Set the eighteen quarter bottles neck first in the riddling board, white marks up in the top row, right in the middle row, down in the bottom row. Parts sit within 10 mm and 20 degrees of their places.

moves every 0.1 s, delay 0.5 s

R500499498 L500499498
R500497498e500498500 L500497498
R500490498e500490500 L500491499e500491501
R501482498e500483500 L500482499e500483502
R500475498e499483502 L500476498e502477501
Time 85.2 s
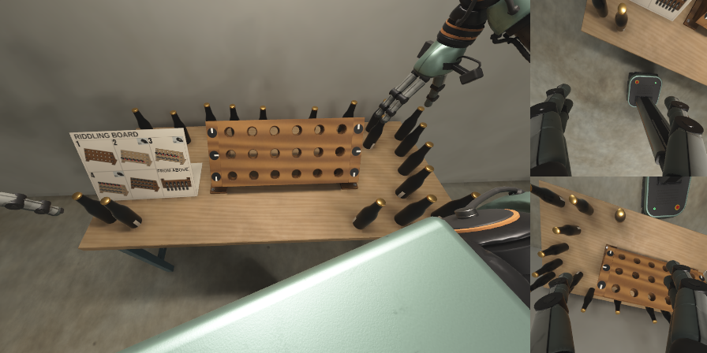C555 R586580356500600500407500464126t500425646i512574647m488574647e624551292 L381587283500600500593500536126t500575645i512426647m488426647e386493211 E479555

R500471498e498485504 L500471498e502475500
R500473498e498485504 L500473498e502476500
R500475499e499480501 L499474499e501476501
R500478499e501474498 L500478499e500477502
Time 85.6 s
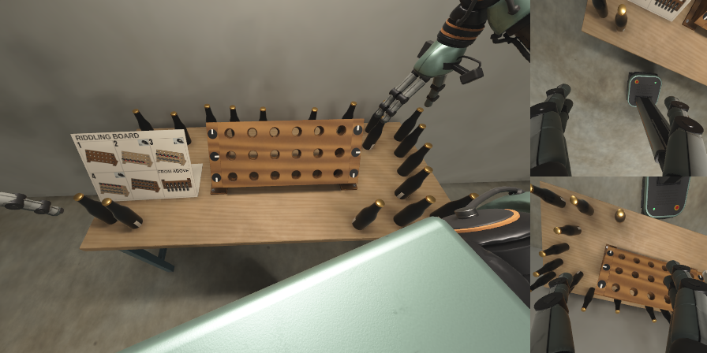C555 R586580356500600500407500464126t500425646i512574647m488574647e624551292 L381587283500600500593500536126t500575645i512426647m488426647e387493211 E479555

R500484498e502469496 L500484499e498480503
R500491498e502480497 Le498489503
hold
hold
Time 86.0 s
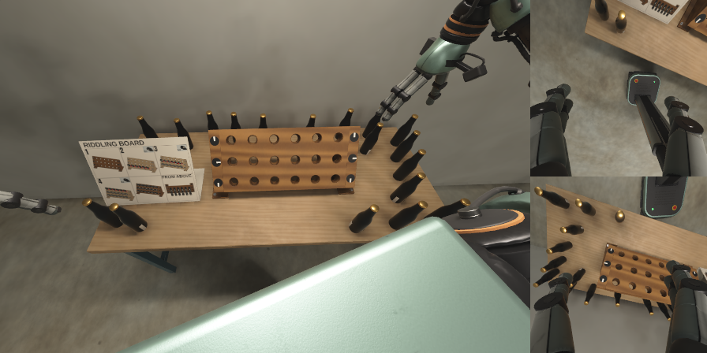C555 R586578356500600500407500464126t500425646i512574647m488574647e623554294 L381586283500600500593500536126t500575645i512426647m488426647e387493211 E479555

hold
hold
E501500
E516497
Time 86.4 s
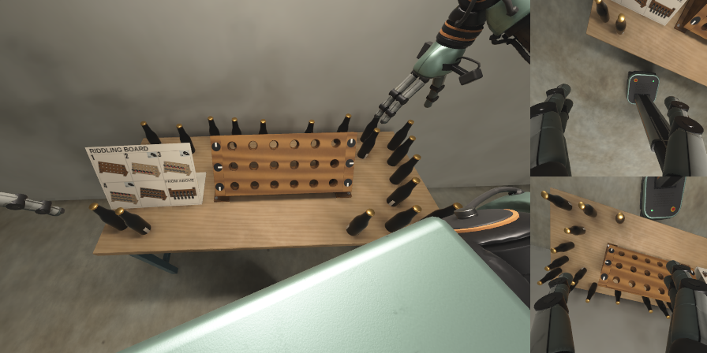C555 R586580356500600500407500464126t500425646i512574647m488574647e624552293 L381588283500600500593500536126t500575645i512426647m488426647e386493212 E479555

E543493
E569489
E580487
E566489
hold
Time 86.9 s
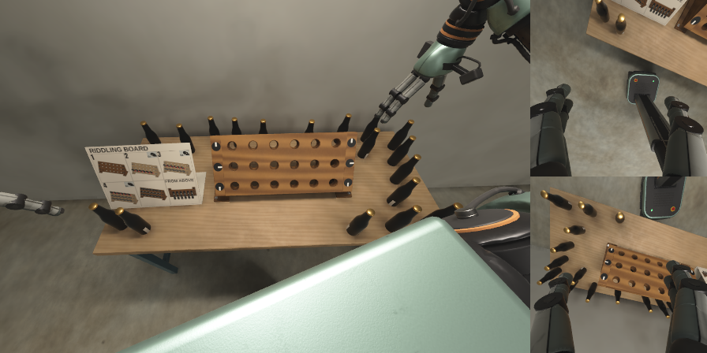C555 R587580356500600500407500464126t500425646i512574647m488574647e624551292 L382587283500600500594500535126t500575645i512426647m488426647e386493212 E479555

hold
hold
hold
hold
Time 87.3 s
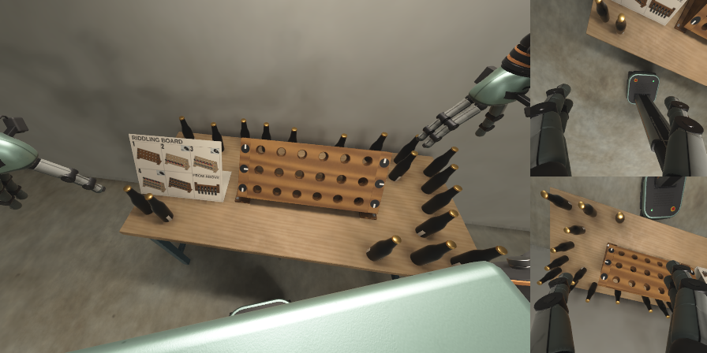C553 R616581327500600500400500490126t500425646i512574647m488574647e635552256 L399588311500600500600500509126t500575645i512426647m488426647e385494241 E495552

hold
hold
B501498500
B502493499
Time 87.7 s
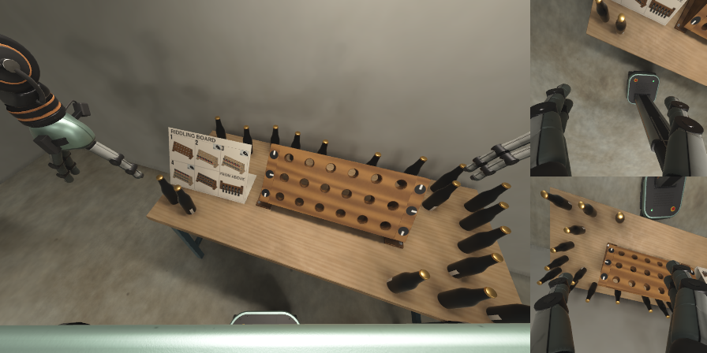C552 R625581315500600500400500500126t500425646i512574647m488574647e637553243 L407589320500600500600500500126t500575645i512426647m488426647e387494252 E500552

B504486499
B507478499
B510470498
B512464497
B514456496
B516451496
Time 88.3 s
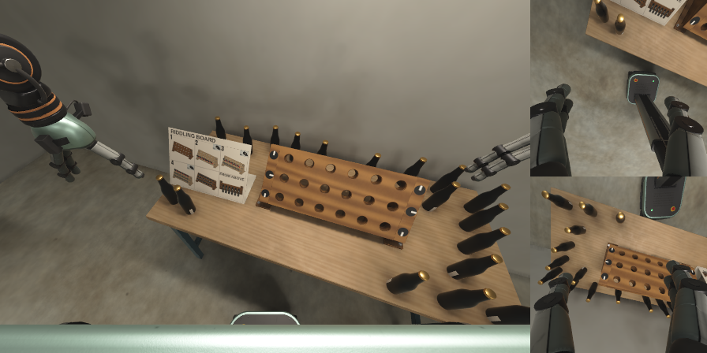C552 R625580316500600500400500500126t500425646i512574647m488574647e638553243 L408589320501600500600499500126t500575645i512426647m488426647e387494252 E500552

B517447496
B519441496
B520437496
B521434495
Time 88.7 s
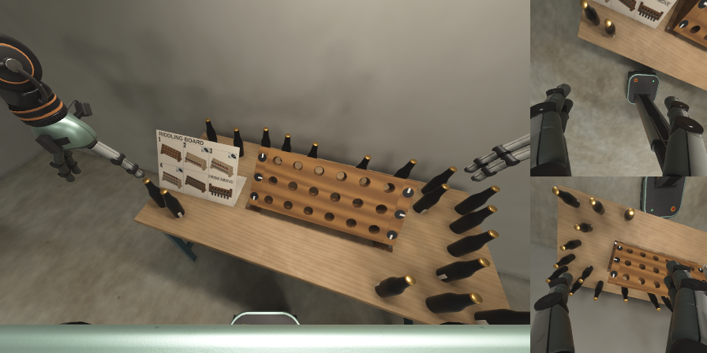C552 R625581315500600500400500500126t500425646i512574647m488574647e638553243 L408589320500600500600500500126t500575645i512426647m488426647e388494252 E500552

B522432495
B522431495
B522430495
B522432495
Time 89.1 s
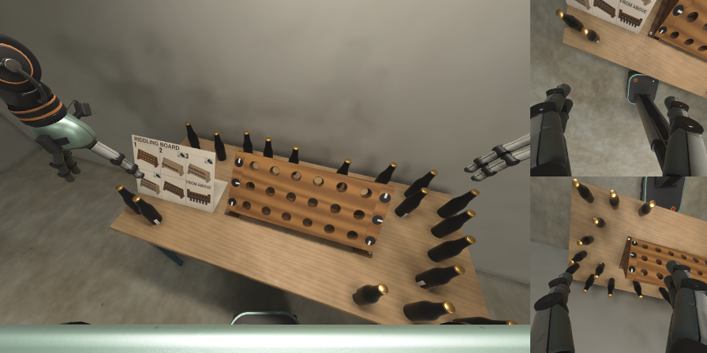C552 R625581315500600500400500500126t500425646i512574647m488574647e638553243 L408589320500600500600500500126t500575645i512426647m488426647e388494252 E500552

B522433495
B521435495
B520438495
B519441495
